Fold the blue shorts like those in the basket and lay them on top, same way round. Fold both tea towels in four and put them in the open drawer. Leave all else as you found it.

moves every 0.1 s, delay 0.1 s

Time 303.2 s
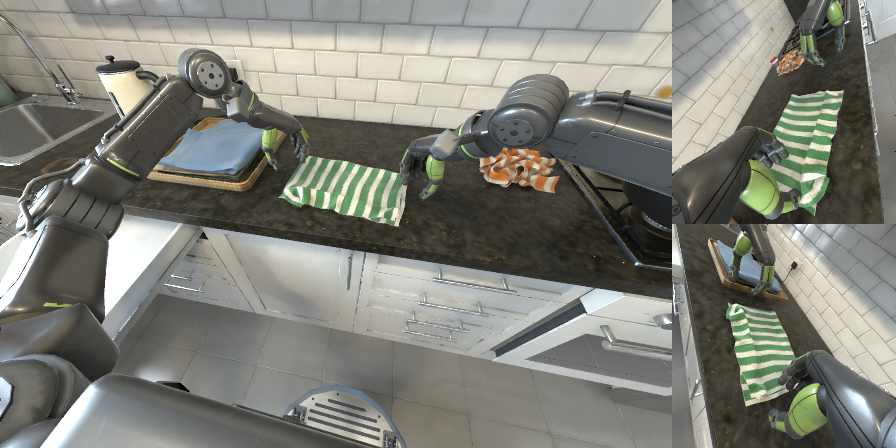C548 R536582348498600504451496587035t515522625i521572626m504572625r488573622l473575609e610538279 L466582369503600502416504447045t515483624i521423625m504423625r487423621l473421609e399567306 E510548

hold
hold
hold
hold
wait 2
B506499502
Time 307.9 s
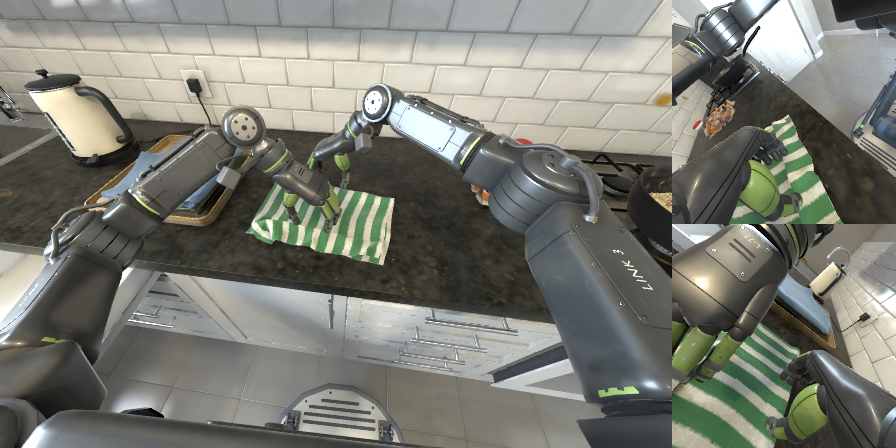C549 R495600371499600500403499524055t515512625i521581626m504582625r488582622l472585610e566554308 L487600336501600499403501523054t515488624i521418625m504418625r487418621l473416609e407578304 E505548

hold
hold
hold
R501503499 L500504500
R501508499 L500508500
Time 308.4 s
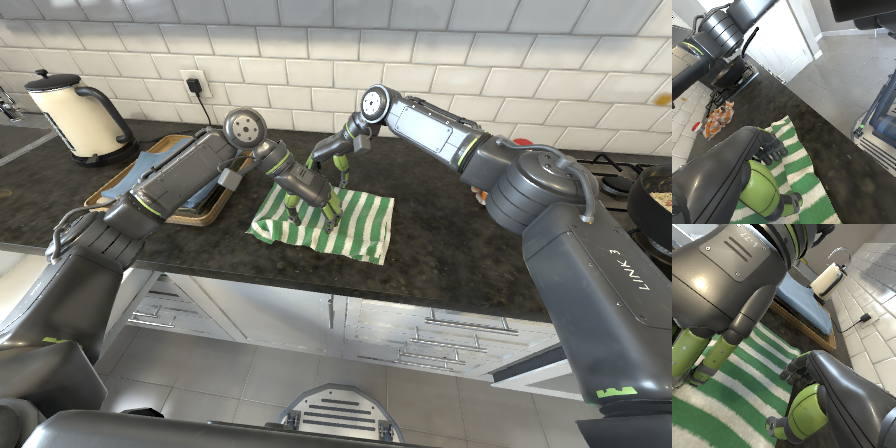C549 R495600371499600500403499524055t515512625i521581626m504582625r488582622l472585610e565554308 L487600336501600500403501523054t515488624i521418625m504418625r487418621l473416609e408578304 E505548

R501511499 L501511499
R501512499 L501512499
R501513499 L501513499
R501513499 L500513499
R500511499 L500511499
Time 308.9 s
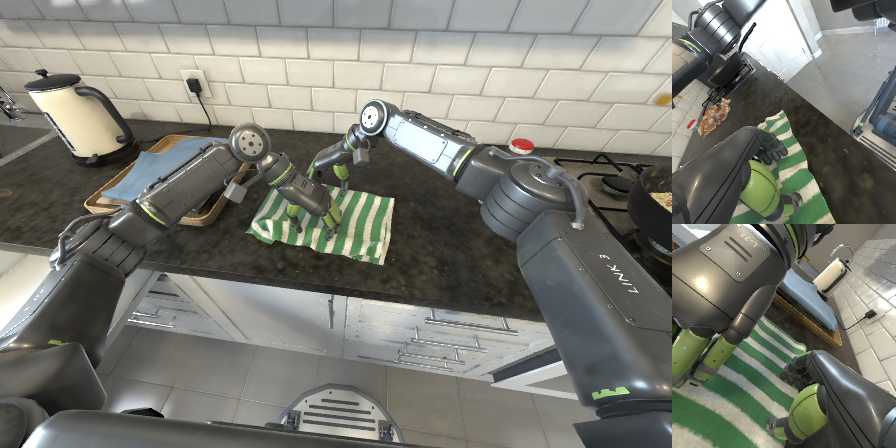C549 R495607371499600500403499524055t515512625i521581626m504582625r488582622l472585610e565558308 L487607336501600500403501523054t515488624i521418625m504418625r487418621l473416609e407581303 E505548

R500509498 L501509499
L501505499
hold
hold
Rt501506500i500495500m500495500r500495500l500497500 Lt500494500i500505500m500504500r500505500l500505500
R501502499
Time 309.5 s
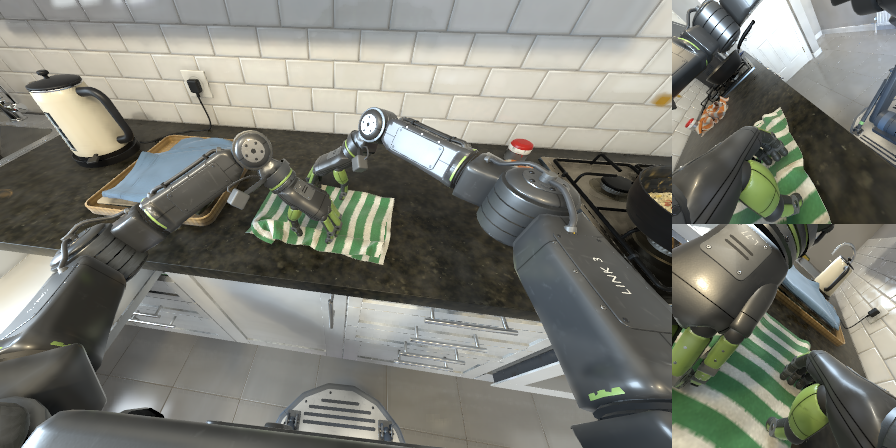C549 R495610371499600500403499524054t514512625i521581626m504582625r488582622l472584610e565560309 L487609336501600500403501523055t515488624i521419625m504419625r487418621l473416609e407583303 E505548

Ri500495500m500495500r500495500l500497499 Li500505500m500504500r500505500l500504500
R501502499t501505500i500495500m500495500r500495500l500497499 Lt500495500i500505500m500504500r500505500l500504500
Ri500495500m500495500r500495500l500496500 Li500505500m500504500r500505500l500504500
Rt501505500i500494500m500495500r500495500l500494500 Lt501495500i500505500m500504500r500505500l500504500
Rt501505500i500494500m500495500r500495500l500494500 Lt501500500i500505500m500504500r500505500l500504500
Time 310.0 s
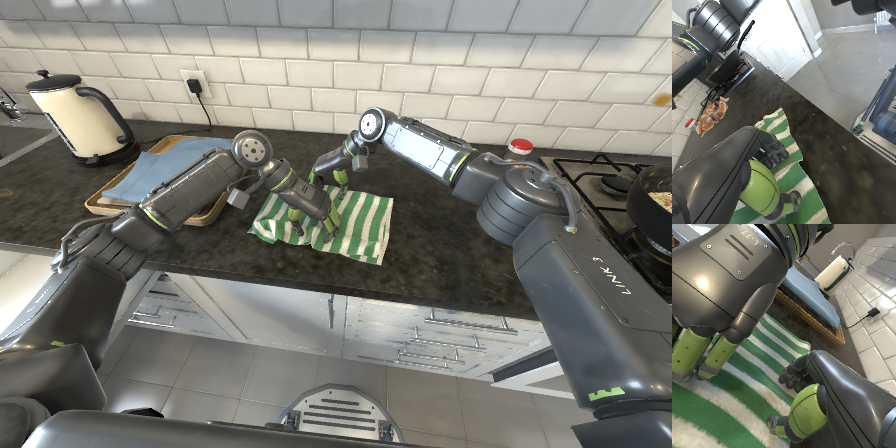C548 R495610372500600500403499524043t514515625i521574626m504574625r488574622l472579609e565560309 L487609336501600500403501523046t514485624i521424625m504424625r487426622l473423609e407583303 E505548

Rt501505500i500494500m500495500r500495500l500495500 Li500505500m500504500r500505500l500505500
Rt500506500i500494500m500495500r500495500l500495500 Li500505500m500504501r500505500
Rt500506500i500494500m500495500r500495500l500495500 Li500505500m500504501r500505500l500505500
Rt500506499i500493499m500495500r500495500l500495500 Li500505500m500504500r500505500l500505500
Rt501507499i500493499m500495500r500495500l500495500 Li500505500m500505500r500505500l500505500
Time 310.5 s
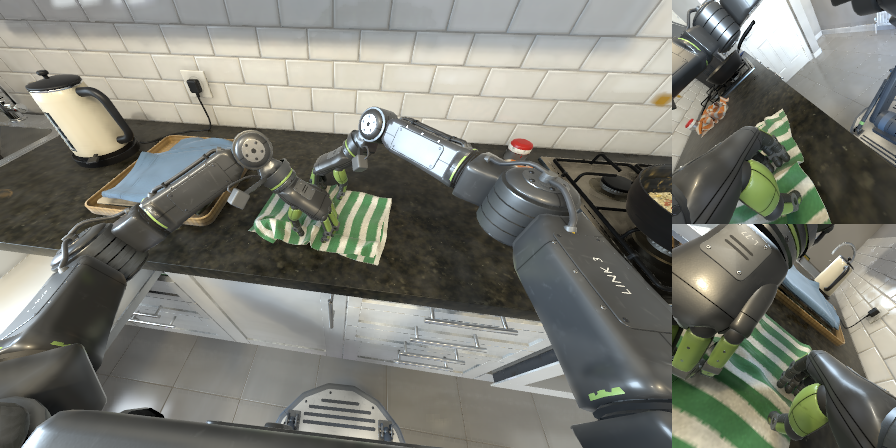C548 R495610372499600501403499524029t514520625i521565626m504565625r488566622l472569609e564560309 L487609336502600500403501523039t515485624i521431625m504431625r487434622l473431609e407583303 E505548

Rt501506500i500494500m500495500r500494500l500495500 Li500506500m500505500r500505500l500505500
Ri500495500m500495500r500494500l500495500 Li500506500m500504500r500505500l500505500
Rt500504500i500495500m500495500r500494500l500495500 Li500506500m500505500r500505500l500505500
Rt500506500i500494500m500495500r500494500l500495500 Li500506500r500505500l500505500
Rt500506500i500494500m500495500r500494500l500495500 Li500506499m500504500r500505500l500505500
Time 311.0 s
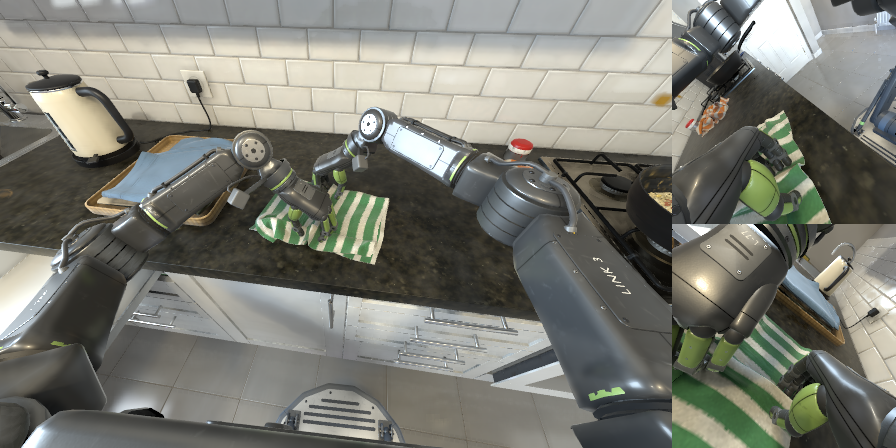C548 R495610372499600501403499524017t515526625i521557626m504558625r488558622l472562609e565560309 L488609336502600500403502523033t515485624i521438626m504437625r487442622l472438609e407583303 E505548

Rt500506500i500493499m500495500r500494500l500495500 Li500506499m500504500r500505500l500505500
Rt500507500i500492498m500495500r500494500l500495500 Li500505500m500504500r500505500l500506500
Rt500503499m500495500r500495499l501495500 Li500504500m500504500r500506500l500506500
Rm500494499l501495500 Li500504500m500504500r500505500l500506500
Rt502518495i499493497m500496497l500495500 Li500505500m500504501
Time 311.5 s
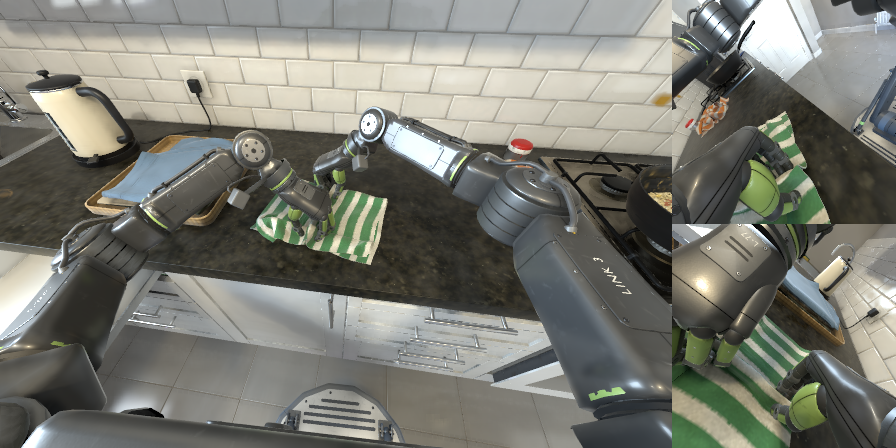C548 R495610372499600501403499524007t514529625i522550625m504551626r487548622l472553609e565560309 L487609337501600500403501523025t515485624i521446625m504444625r487450622l472448610e407583303 E505548

Rt503531489i498487494m501494495 Lm500504501
Rt505540482i497482491m501491494l500498500 Li500505499m500505500
Rt504536483i498482491m501491495 Lm500505500
Lt500492500i500501500m500501500
Lt501479497i499507497m500502498
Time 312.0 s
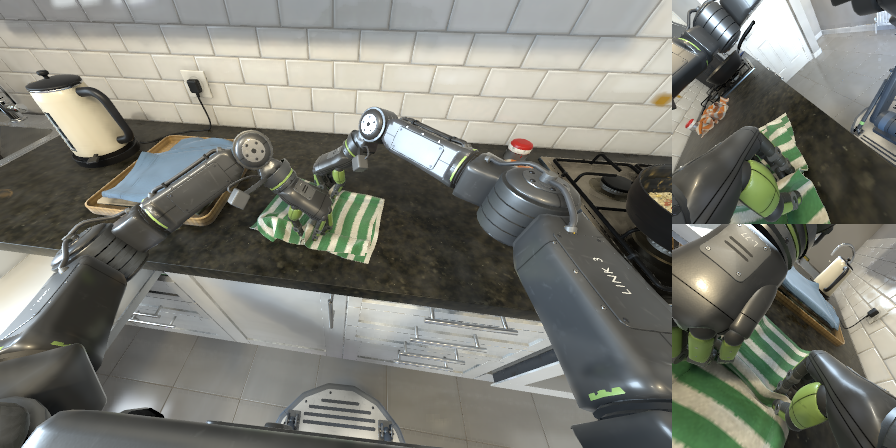C548 R495610371499600501403499524000t515535624i521549625m503550625r487547621l472549609e565560309 L488609337501600500403501523019t515486624i521452625m504451625r487453622l472451609e407583303 E505548

Rt504535483i498480490m502490495 Lt503466492i499514493m501506496
Lt505459487i498518491m501509496
Lm501508497
Lt505468488i499517491m500509497
Lt505467487i498517491m500510496
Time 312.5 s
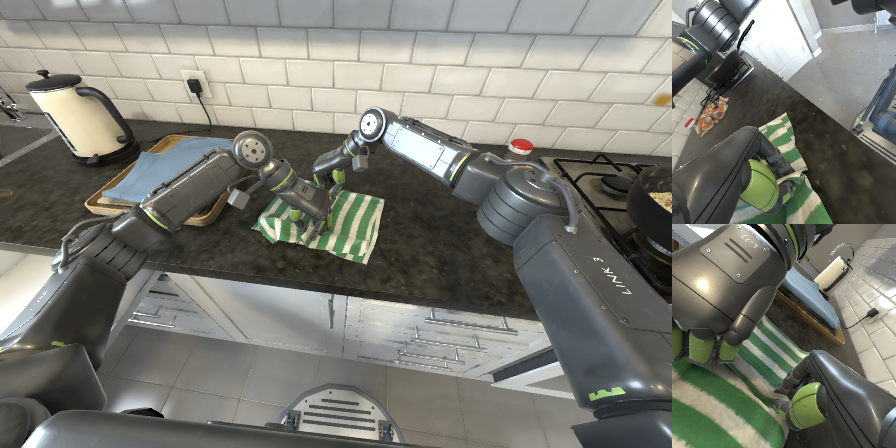C549 R495610371499600501403499524000t515535624i521549625m506551626r488547621l472549609e565560309 L487610337501600500403501523002t514471623i520455624m506453624r487452622l472451609e407583303 E505548

hold
L500503499t505466486
hold
hold
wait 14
R501498499 L500498499
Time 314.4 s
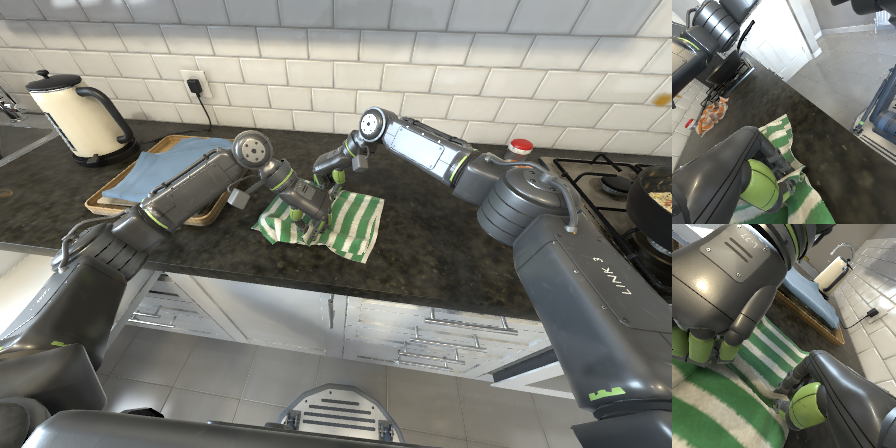C548 R495610372499600501403499524000t515536624i521549625m506551626r488547621l472549609e565560309 L487610337501600500403501523001t514471623i521454624m503454624r487453622l472451609e407583303 E505548

R501493499 L500493499
R501488499 L500488499
R501483498 L501483498t505466486
R501481497 L501481497
R501481498 L501481498
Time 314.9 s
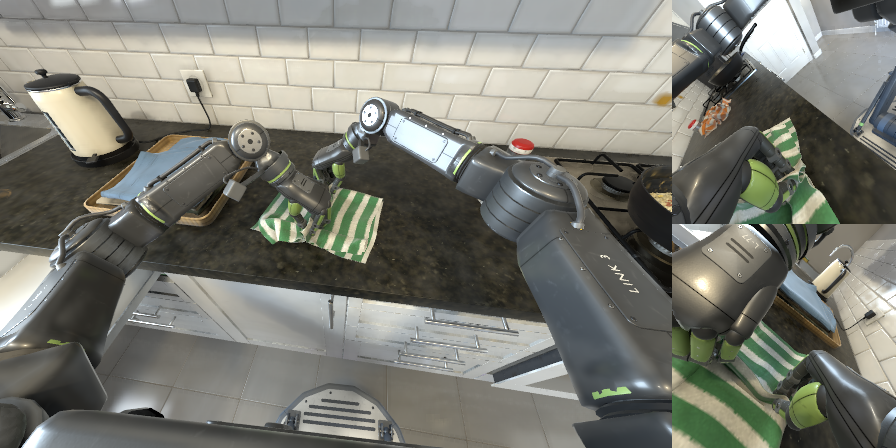C549 R495604371499600500403499524000t515536624i521549625m506551626r487547621l472549609e565558308 L487604336501600500403501523001t514470623i521454624m502453625r487453622l472451609e408581303 E505548

R501482498 L501483499
R501483499 L501484499
R501485499 L501485499
R501488498 L501487499
R501493498 L500493498
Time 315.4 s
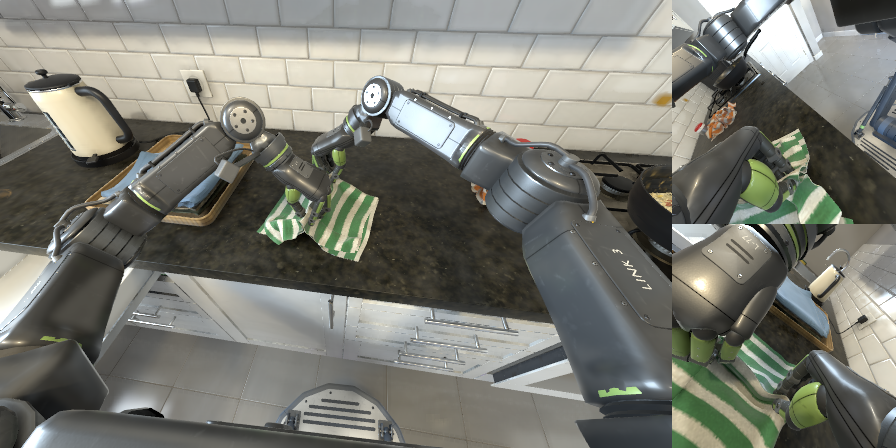C549 R495596371499600500403499524000t515536624i521549625m506551626r487547621l472549609e565554308 L487596336501600500403501523001t514470623i521454624m502453625r487453622l472451609e408577305 E505548

hold
L501499499
L501499499
R501498498 L501498499
R501492498 L501492498
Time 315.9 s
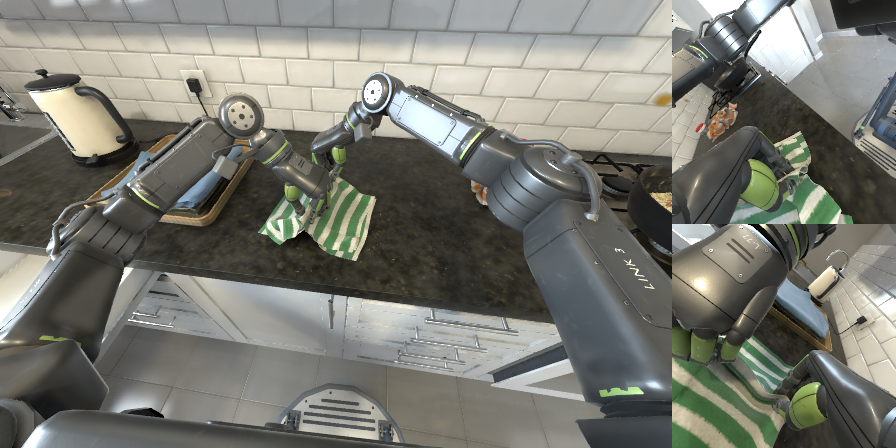C549 R495595371499600500403499524000t515536624i521549625m506551626r487547621l472549609e565553308 L487595336501600500403501523001t514470623i521454624m502453625r487453622l472451609e409576305 E505548

R501485498500499501500 L501486498500500499500
R502482498e498490499 L502482498
R502482498501500502500 L502481498500500499500
R503480497501500502500 L502481497500500499500
R504479497 L503480497500499499500e502490503
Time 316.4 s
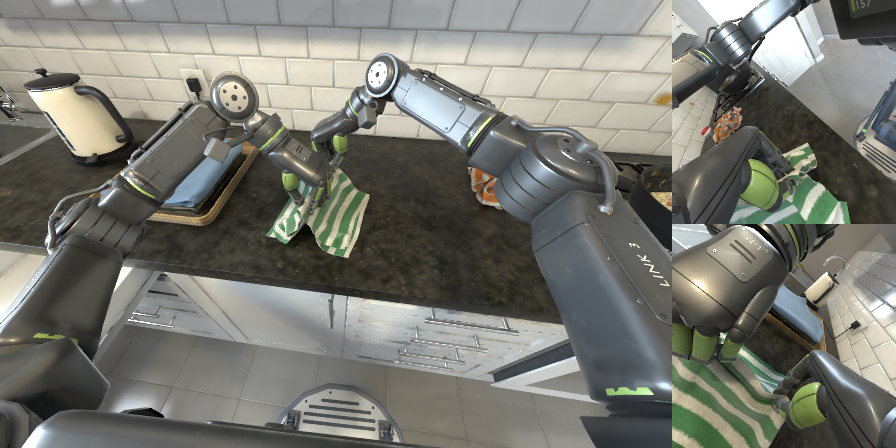C549 R495587370497600501403497523000t515536624i521549625m506551626r487547621l472549609e566549308 L488586336503600500403503523001t514470623i521454624m502453625r487453622l472451609e410573307 E505548

R504478497500499501500 L504479497499499498500e503488504
R505477496500499502500 L505477497
R505477496500499502500 L506477496500500498500
R506476495501499502500 L506476495500499498500
R506475495501499503500 L506475495499498498500
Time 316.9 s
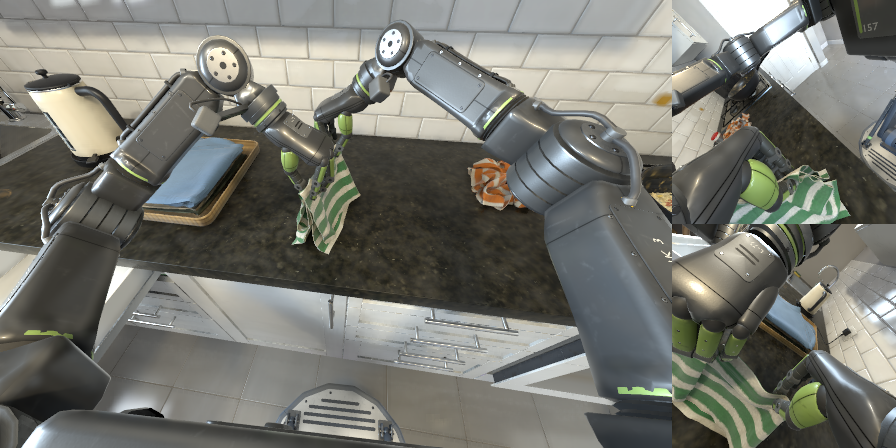C549 R498574369494600502403494522000t515536624i521549625m506551626r487547621l472549609e568543307 L490574334507600499403507522001t514470623i521454624m502453625r487453622l472451609e412567309 E505548

R507476495500498503500 L507476495500498498500
R508477495500498503500 L509477494500498497500
R509478494501498502500 L511477494499498497500
R510479493501498502500 L511478494499498497500
R510480493500498503500e506491497 L512480493500498497500
